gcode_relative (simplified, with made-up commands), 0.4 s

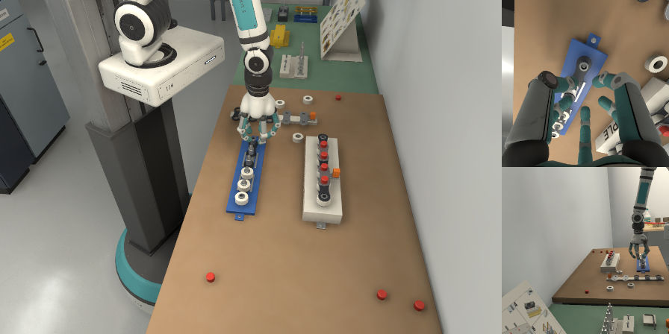R 358 96 936, 0 -1 -100, 99 -10 0, 47, tips 0 -31 146, 30 -10 147, 18 25 147, -19 26 146, -30 -9 146. Base. Camera 805 -648 1620, -39 61 -69, 85 53 0

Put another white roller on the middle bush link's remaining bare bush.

G91 G1 X-23.7 Y86.3 Z-5.7 A0.0 B0.0 C0.0 S46.8
